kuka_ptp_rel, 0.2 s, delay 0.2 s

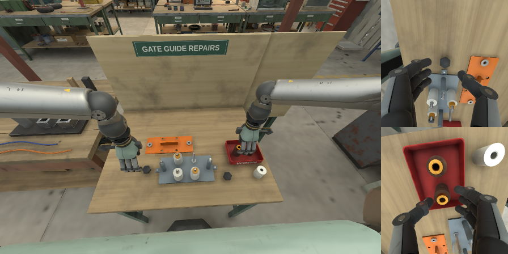R joints 103 48 -122 107 -68 4 -30, 484 -284 933, -5 0 -100, -100 6 5, 51, tips 0 -32 145, 23 27 146, 0 37 147, -23 29 146. L joints 111 44 -123 127 -67 1 -12, 416 216 971, -1 1 -100, 100 -1 -1, 53, tips 0 36 145, 23 -34 147, 0 -35 147, -23 -35 147. Torso joints 800. Base. Camera 133 -4 1521, 64 -4 -77, -6 -100 0

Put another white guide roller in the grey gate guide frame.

R: PTP_REL {A1 0.54, A2 8.42, A3 -0.90, A4 5.59, A5 -1.03, A6 -3.32, A7 9.18}
R: GRIP(54.8)
R: SET_middle({middle_x 0.0, middle_y -3.0, middle_z 0.1})
L: PTP_REL {A1 -0.10, A2 0.03, A3 -0.06, A4 -0.15, A5 0.07, A6 -0.04, A7 -0.18}
L: GRIP(54.3)
